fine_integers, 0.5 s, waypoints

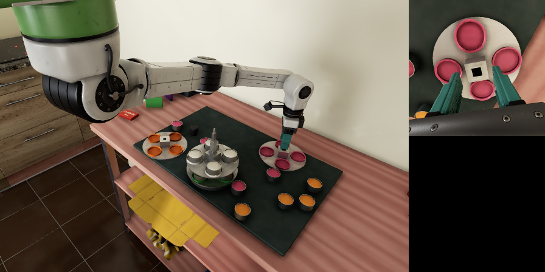R 955 -123 81, -1 0 -100, 86 51 0, 50. Base. Camera 165 -450 684, 58 55 -59, 70 -71 2
95529,-12342,8080,-15535,-27218,20,4950,0,0,0

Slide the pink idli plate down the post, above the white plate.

95734,-12654,4955,-15391,-27404,40,4950,5,6,-2
